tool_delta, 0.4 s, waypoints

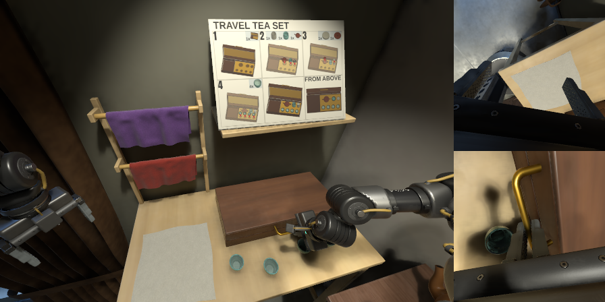R 259 609 340, -11 88 46, -20 -48 86, 9. L -406 419 218, 0 100 0, 45 0 89, 110. Base. Head -14 35. Camera 680, 0 58 81, 100 0 0

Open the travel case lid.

R500514477505500501499 L500499499500500500500 B500500500
